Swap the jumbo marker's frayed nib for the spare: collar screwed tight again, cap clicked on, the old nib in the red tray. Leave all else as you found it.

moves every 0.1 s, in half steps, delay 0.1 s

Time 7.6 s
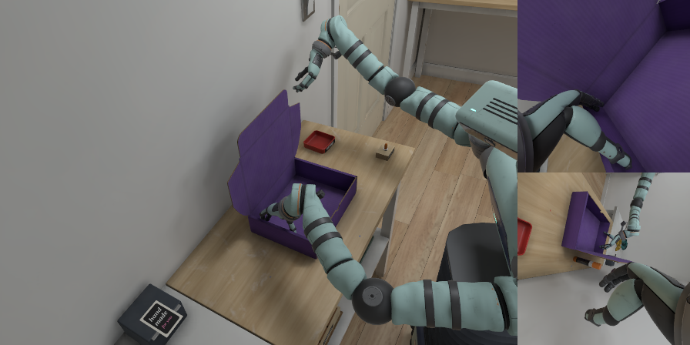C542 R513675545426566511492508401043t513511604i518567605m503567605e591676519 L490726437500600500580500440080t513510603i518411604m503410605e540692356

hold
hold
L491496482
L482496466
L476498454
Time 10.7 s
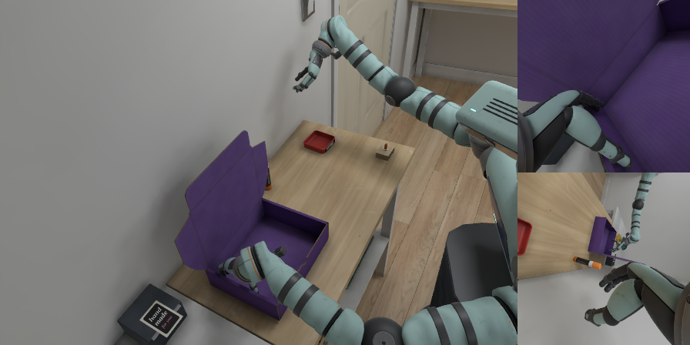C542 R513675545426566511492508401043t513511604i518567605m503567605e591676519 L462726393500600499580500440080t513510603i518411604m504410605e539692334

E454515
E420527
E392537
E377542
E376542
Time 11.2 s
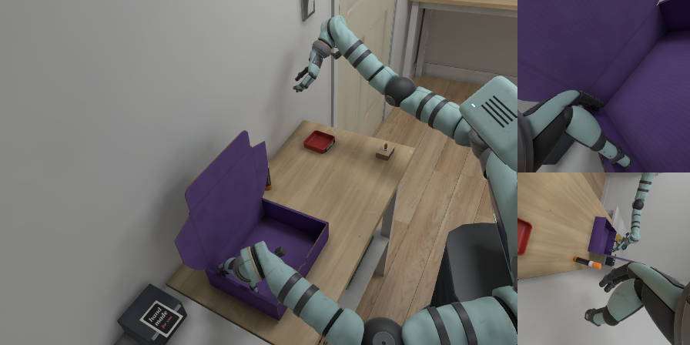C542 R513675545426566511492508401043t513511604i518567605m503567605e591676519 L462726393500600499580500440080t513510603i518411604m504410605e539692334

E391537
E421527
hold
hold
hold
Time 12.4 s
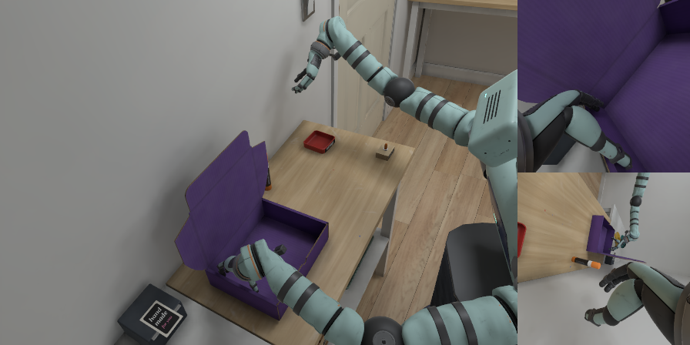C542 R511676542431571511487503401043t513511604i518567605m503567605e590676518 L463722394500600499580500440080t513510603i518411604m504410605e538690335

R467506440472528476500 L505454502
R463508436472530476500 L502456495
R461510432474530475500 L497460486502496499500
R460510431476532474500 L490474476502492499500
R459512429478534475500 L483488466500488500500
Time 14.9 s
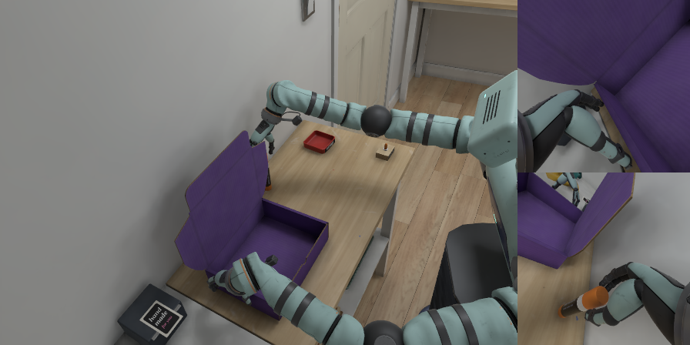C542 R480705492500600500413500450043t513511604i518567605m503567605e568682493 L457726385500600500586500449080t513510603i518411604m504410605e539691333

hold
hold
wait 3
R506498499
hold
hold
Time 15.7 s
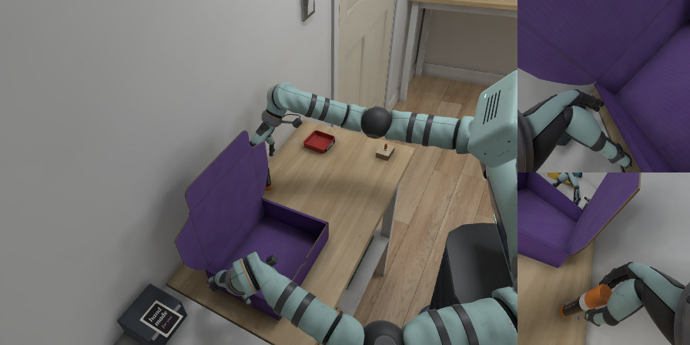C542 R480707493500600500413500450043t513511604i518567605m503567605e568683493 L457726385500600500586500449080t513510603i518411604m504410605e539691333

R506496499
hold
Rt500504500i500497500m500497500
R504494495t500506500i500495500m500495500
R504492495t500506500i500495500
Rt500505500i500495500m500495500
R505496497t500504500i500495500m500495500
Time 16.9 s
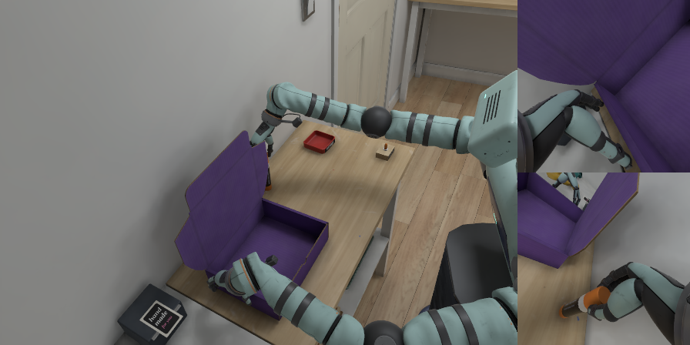C542 R480706492500600500413500450026t513518605i518558606m504555605e568683493 L457726385500600500586501449080t513510603i518411604m504410605e539691333

R506494499t501514497i500491498m500499499
R513472498i500492498
R524452499t501513497i499492498m500497499
R555458503500504500500t501513497i499491498
R589474506500508500500t501514496i499490497m500496498
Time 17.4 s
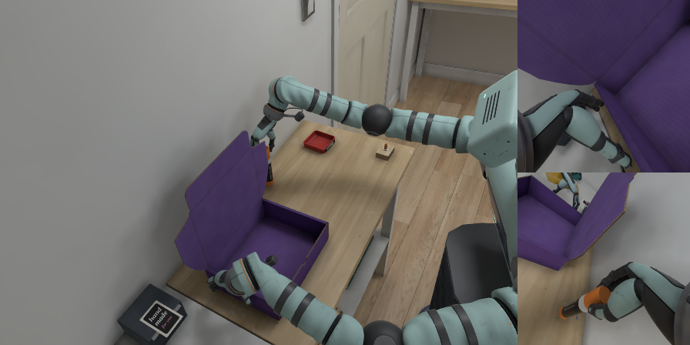C542 R484700492500600500413500451023t513520604i518557606m503556605e569682495 L457726385500600501586500449080t513510603i518411604m504410605e539691333

R604488510498508501500t501516496i500488497
R606494509497506499500t501517495i499487496m500495498
R607496508499506498500t502518495i499487496
R607494508499506498500
R606494506499506498500
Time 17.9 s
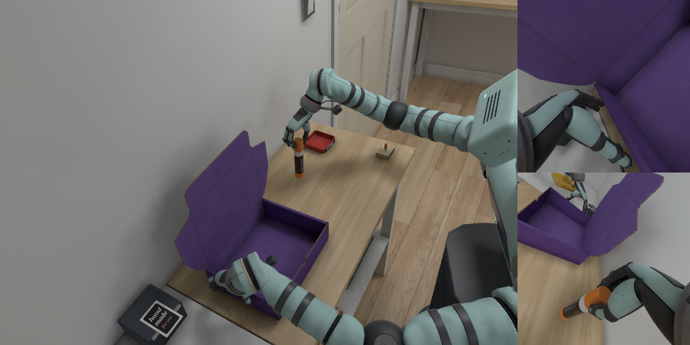C542 R514698495499600501409499458022t513521604i518557606m503555605e594696519 L457726385500600500586500449080t513510603i518411604m504410605e539691333

R606496506498506496500
R606496509498506496500
R606494509499506498500e590496535
R605494507499506498500e590498526
R598496508498506496500e587496521
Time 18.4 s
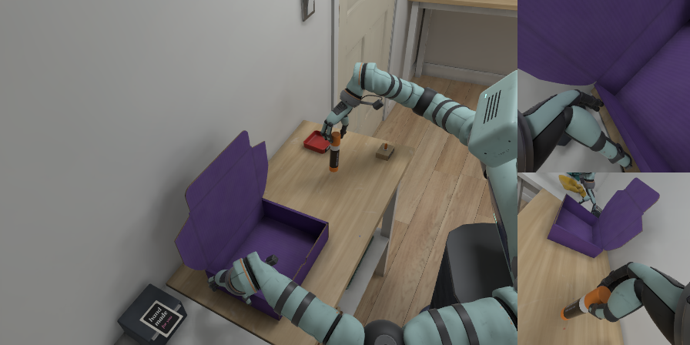C542 R541698498499600501407499463022t513521604i518557606m503555605e615695529 L457726385500600500586500449080t513510603i518411604m504410605e539691333

R580494507498506496500e566498511 Le496492506
R555496503e543502505
R528496502
hold
R502496499
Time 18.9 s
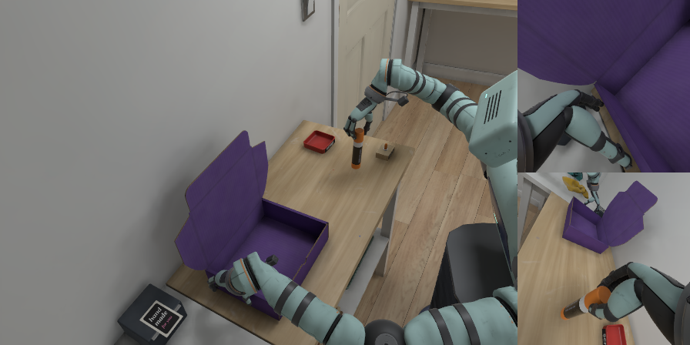C542 R556697499500600500406500466022t513521604i518557606m503555605e632695532 L457726385500600500586500449080t513510603i518411604m504410605e539691332

hold
hold
hold
hold
R499496498
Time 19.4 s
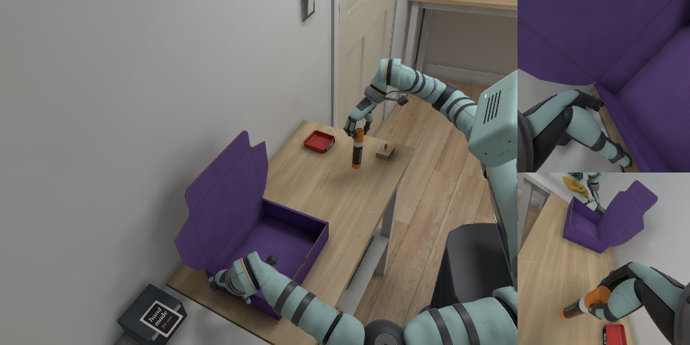C542 R556697499500600500406500466022t513521604i518557606m503555605e632695532 L457726385500600500586500449080t513510603i518411604m504410605e539690332

hold
hold
R504496498
hold
L506496504
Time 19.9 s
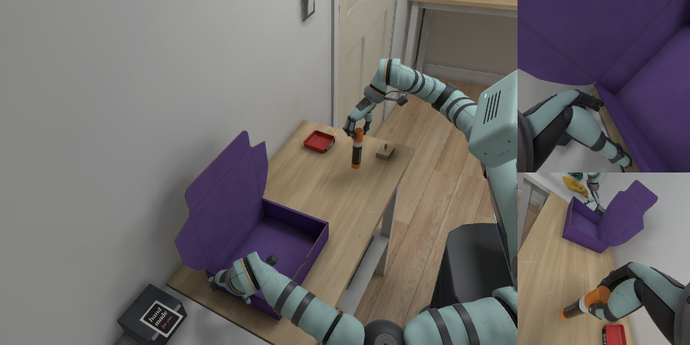C542 R555697499500600500406500466022t513521604i518557606m503555605e632695532 L457726385500600500586500449080t513510603i518411604m504410605e539690332

L514496513
L519498524
L524498533
L530496541
L536496549
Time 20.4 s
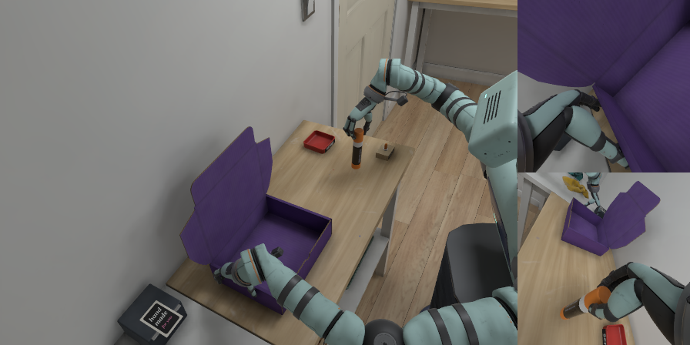C542 R555697499500600500406500466022t513521604i518557606m503555605e632695532 L462726393500600500586501449080t513510603i517411604m504410605e539691334

L539496554
L539496554
L539496554500498500500
L539498554
L538498557
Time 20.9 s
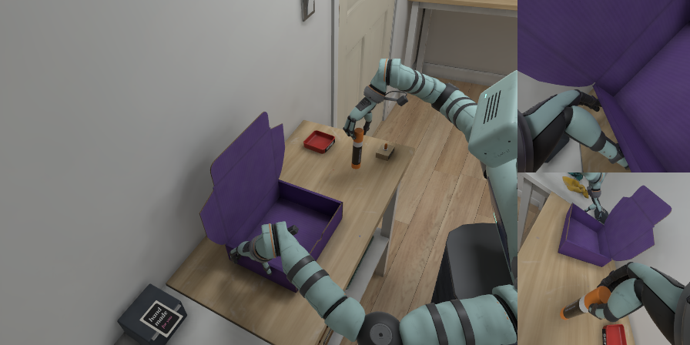C542 R555697499500600500406500466022t513521604i518557606m503555605e632695532 L472726407499600500586501450080t513510603i518411604m504410605e538692337

L538496557
L540496556
L539496554
L538496552
L533498548
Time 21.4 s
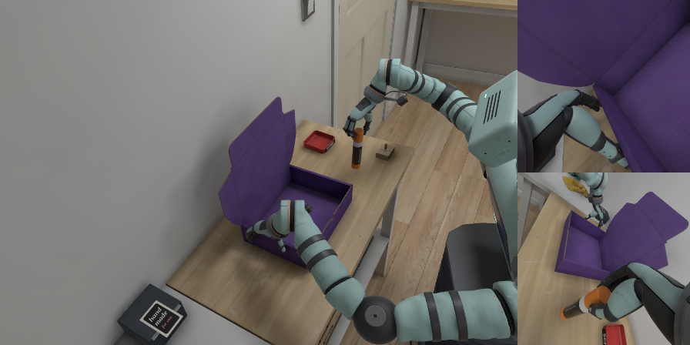C542 R555697499500600500406500466022t513521604i518557606m503555605e632694532 L483726425500600500586500450080t513510603i518411604m504410605e539693348

L529498539
L522496529
L514496515
hold
hold
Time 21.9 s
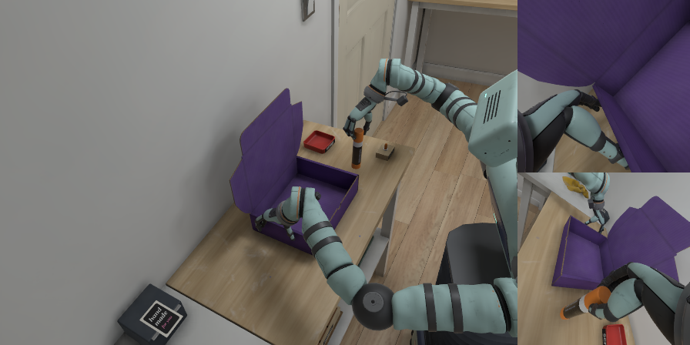C542 R556697499500600500406500466022t513521604i518557606m503555605e632694532 L487726432500600500586500450080t513510603i518411604m504410605e539693353

L501496497
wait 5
Ri499487496m501496499
hold
hold
hold
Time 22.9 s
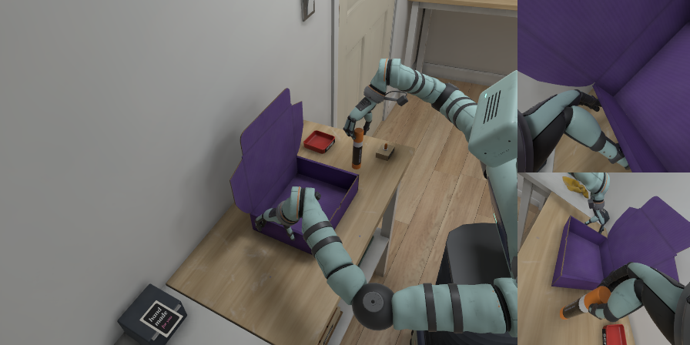C542 R556697499500600500406500466023t513521604i517557606m503556605e632694532 L487726432500600501586500449080t513510603i518411604m504410605e539693353

L499474485t500498501i500502501m500503500
L500450473t500492501i500508501m500508500
L508438471504500498500t500489501i500511501m500512500
L519436472512498494500t500488500i500512500m500512500
L549442482530494485500t500493501i500503501m500501500e498494447
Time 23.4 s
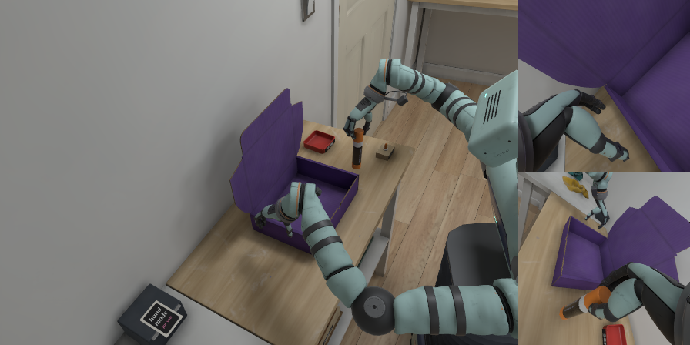C542 R556697499500600500406500466023t513521604i517557606m503556605e632694532 L488716428501600503586501450068t513501605i518421606m504420605e538689349

L580452493547488478500t501475499i500515500m500507500
L596464498554486475500t500498500i500501500m500501500
L600476503559488474500t501482497i500511499m500508499
L599484505561488474500t499509499i500495499m500501500
L600492507561488474500
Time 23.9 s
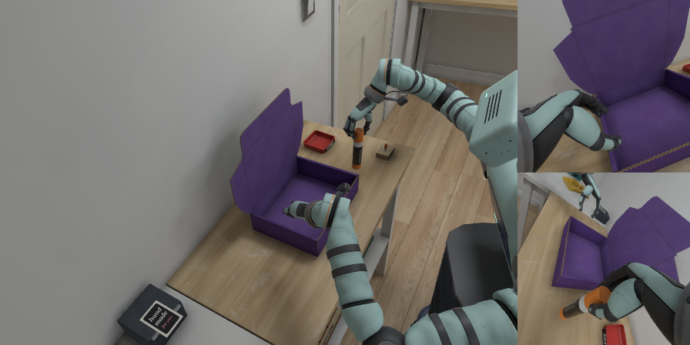C542 R556697499500600500406500466023t513521604i517557606m503556605e632695532 L511705428517586549592505461040t513483604i518432606m504428605e540695331

L604498510562488473500
L606502513563490474500i500498500
L607508515562492475500e579636505
L607510515561494474500e602644520
L605510516561496474500
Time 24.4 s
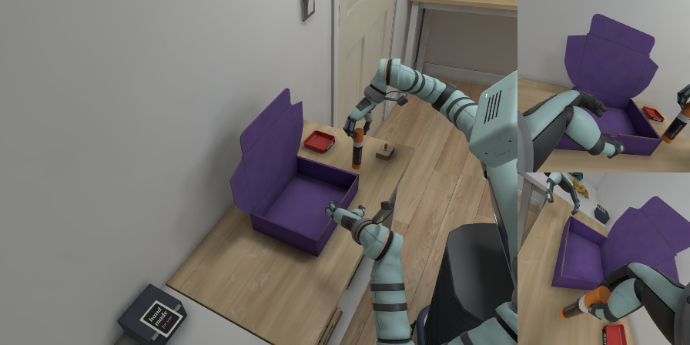C542 R556698499500600500406500466023t513521604i517557606m503556605e632695532 L542705433526534591596501472055t512494604i518426605m504427605e560732326

L602508515556496474500
L582506512544498480500
L556502509529500487500
L529500503514500493500
L508500498505500497500
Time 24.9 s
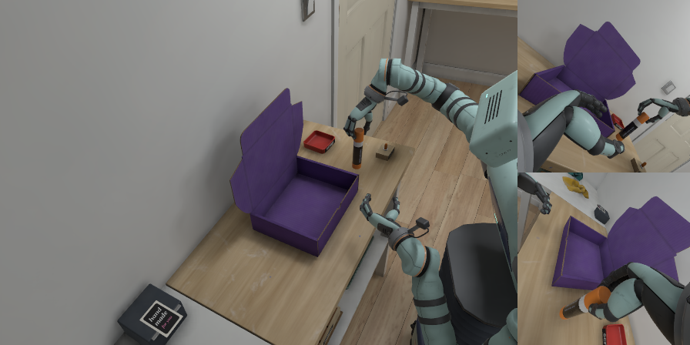C542 R556697499500600500406500466023t513521604i517557606m503556605e632695532 L561705437526497596596495474055t512494604i518426605m504427605e588752333

hold
hold
hold
R504492498501500502500e503492501 L504492498
R504484498e515468503 L504484498e506490504
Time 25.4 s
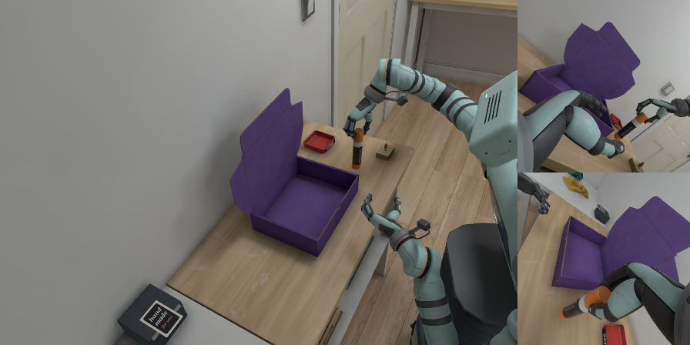C542 R556697499500600500406500466023t513521604i517557606m503556605e632695532 L561705436526496596596494474055t512494604i518426605m504427605e588752332

R504472495e522444504 L504474498e516478505
R506462495e523432502 L505466497501500502500e520464503
R505456497501500502500e524426499 L505460497e521456501
R504450498e521420498 L504452498e515450503
R502446499e519414497 L501446497e511448508
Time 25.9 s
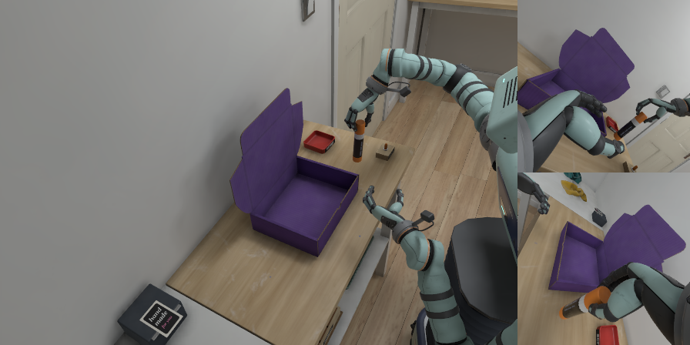C542 R556688499499600501406499466023t513521604i517557606m503556605e638679533 L562697436526496596596496473055t512494604i518426605m504427605e593745334

R501452497e514426497 L499452498e511450503
R502458499e510442497 L499458498e511450499
R502458499e507446496 L501460497e510450497
R502456499e507446496 L503460496e510450497
R503456496e504448495 L504458498e508450498
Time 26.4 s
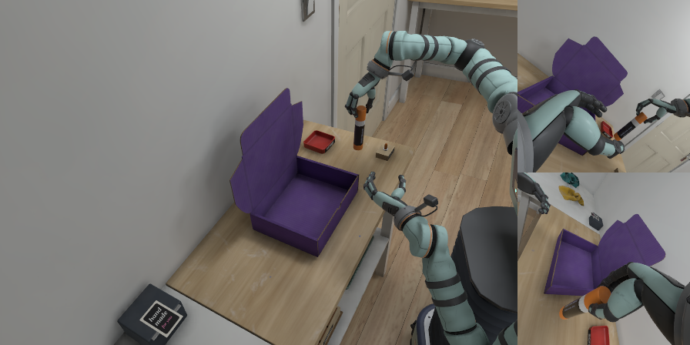C542 R556676499499600501406499466023t513521604i517557606m503556605e642658532 L561684436526496596596495474055t512494604i518426605m504427605e596731334

R503458496e503456496 L502458499e507450496
R501458497e503456496 L501458497e507450496
R501456497e503456496 L501458497e506452499
R502458499e501460497 L501460497e506454499
R502460499e501464497 L501462497e505454497
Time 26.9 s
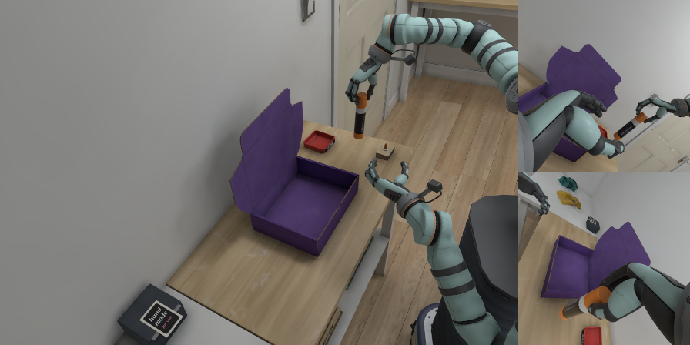C542 R556665499499600500406499466023t513521604i517557606m503556605e643644531 L562673437526496596596495474055t512494604i518426605m504427605e598717333

R501458497e500462496 L501460497e504454498
R501460497e500462496 L501460497e504454500
R501460497e500462496 L501460497e506454499
R503458496e500462496 L501460497e506454499
R503458496e498462496 L501460497e504454500
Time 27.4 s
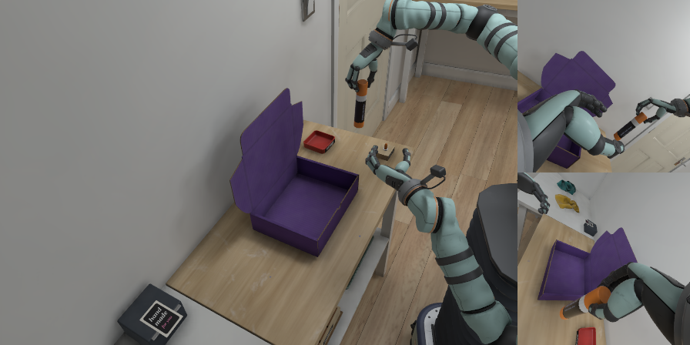C542 R556654499499600500406499466023t513521604i517557606m503556605e644633530 L561662437526496596596495474055t512494604i518426605m504427605e600705333

R501460497e498462496 L501460497e504454500
R499460498e498460496 L501460497e504454500
R501458497e498460496 L501460497e504454500
R503458496e498458496 L501458497e504456503
R501460497e498458496 L501460497e505458502
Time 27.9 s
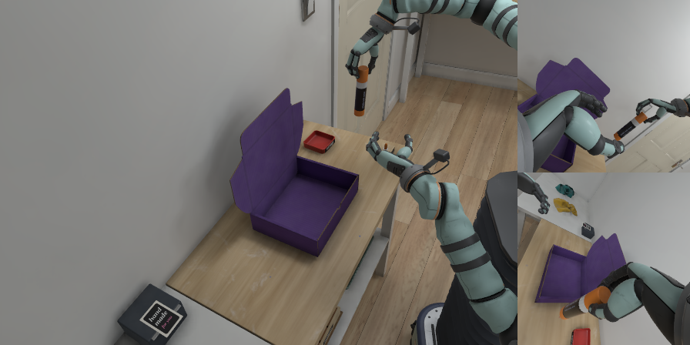C542 R556643499499600500406499466023t513521604i517557606m503556605e644622529 L561652437526496596596495474055t512494604i518426605m504427605e602692332

R501466497500500500500e498462496 L502468499499500498500e507458501
R501476497e501468497 L502478499e508464498
R501486497e499480498 L501488497e506480499
Le503496501
R501496497
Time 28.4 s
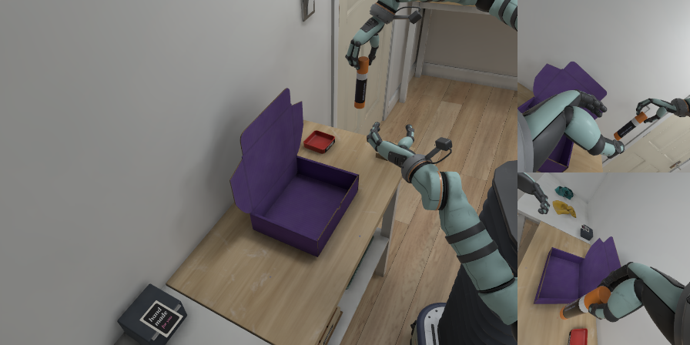C542 R556638499499600500406500466023t513521604i517557606m503556605e645612529 L561646437526496596596494474055t512494604i518426605m504427605e604682332

hold
R504494498500500500500
hold
R503492496
B504492495
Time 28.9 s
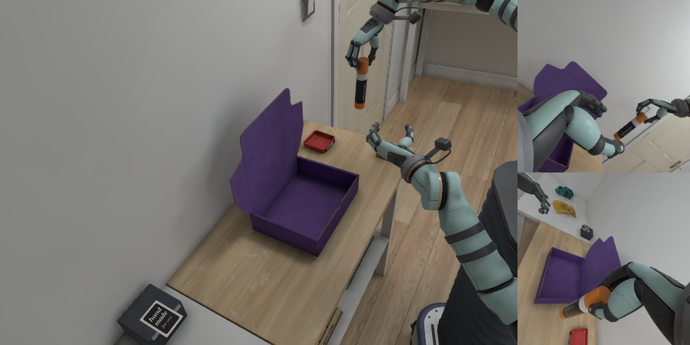C542 R556638499500600500406500466023t513521604i517557606m503556605e645612529 L561646437526496596596494474055t512494604i518426605m504427605e604683332

B510479488
B516469482
B517467481
B513474485
B506487492
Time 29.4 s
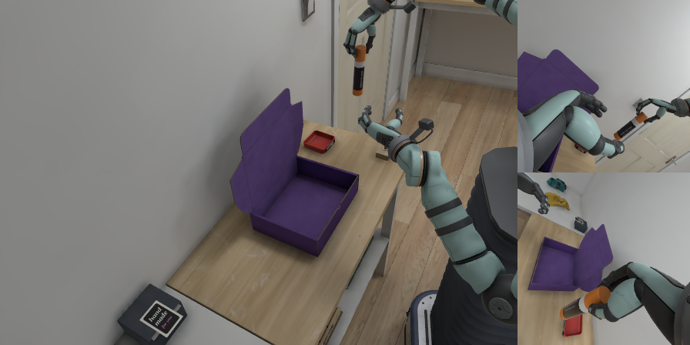C542 R557639520500600500404500471023t513521604i517557606m503556605e648612541 L559646457531497595595494469055t512494604i518426605m504427605e598683348

B505489494
B510480488
B515470482
B516468481
B512474486
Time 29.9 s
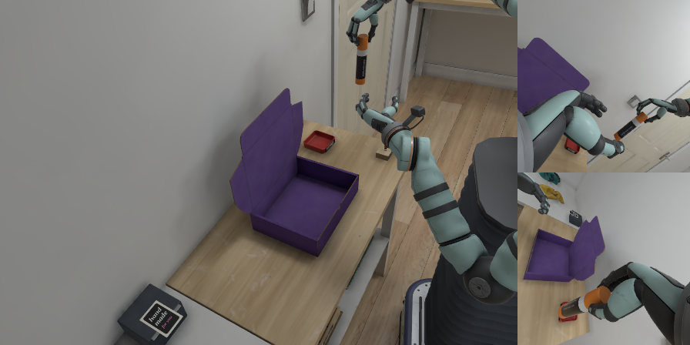C542 R561636532499600502403500476023t513521604i517557606m503556605e651612554 L560645469536495593593495464055t512494604i518426605m504427605e592683362

B506487494
hold
hold
hold
hold
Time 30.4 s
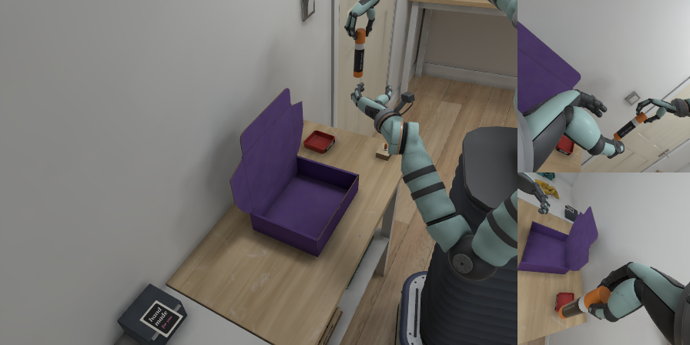C542 R562637540499600501403500477023t513521604i517557606m503556605e653612561 L560645478537495593593495462055t512494604i518426605m504427605e590683370

hold
hold
hold
hold
hold
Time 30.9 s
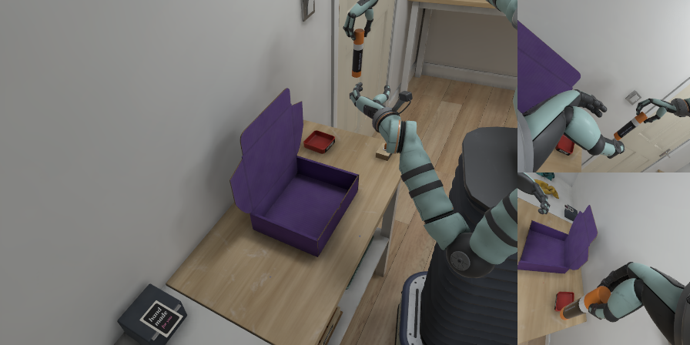C542 R561638544500600500403500477023t513521604i517557606m503556605e653612561 L559646481537496593592494462055t512494604i518426605m504427605e590683371

R503492491 L503496491
R502498499
hold
hold
hold
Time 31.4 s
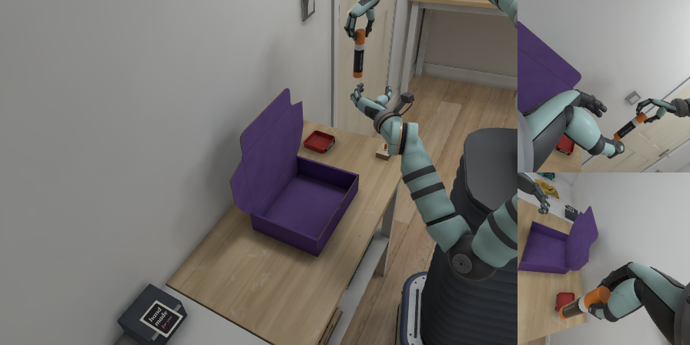C542 R561638543500600500403500477023t513521604i517557606m503556605e654612561 L559646480537496593592494462055t512494604i518426605m504427605e590683371

hold
hold
hold
hold
hold
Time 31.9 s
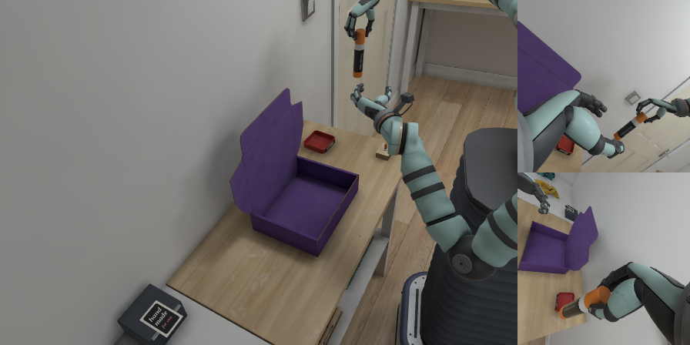C542 R561638542500600500403500477023t513521604i517557606m503556605e654612561 L559646480537496593593494462055t512494604i518426605m504427605e590683371

Rt501517495i500486495
hold
hold
hold
hold
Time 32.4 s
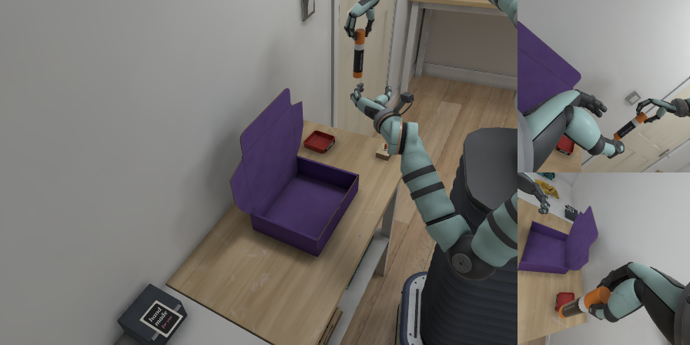C542 R561638543500600500403500477022t512521604i518556605m504556605e654612561 L559646480537496593593494462055t512494604i518426605m504427605e590683371

hold
hold
R504514485500496500500 L505518504
R509534472500490500500t503517495i499487496 L508544512
R513548459500484500500 L510566518
